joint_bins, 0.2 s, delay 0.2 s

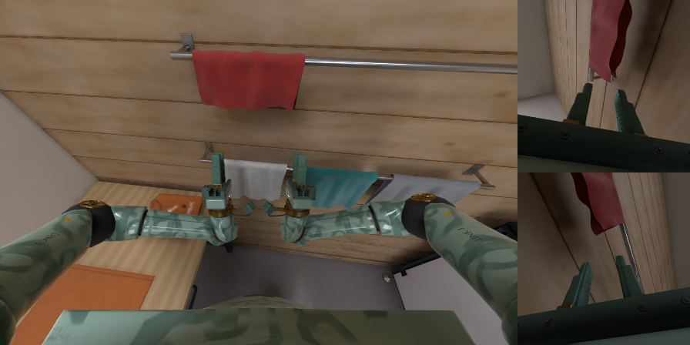R joints 57 25 -111 95 -34 -144 78, 428 -107 1221, 58 0 81, -81 -1 58, 35. L joints 54 26 -107 94 -41 -138 72, 428 106 1221, 58 0 82, 82 0 -58, 32. Torso joints 498. Base. Head 0 49. Camera 103 0 1533, 66 0 -75, 0 -100 0

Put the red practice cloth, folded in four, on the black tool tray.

134 123 131 126 130 131 121 80 137 132 129 126 126 136 133 75 128 128 128 128 128 128
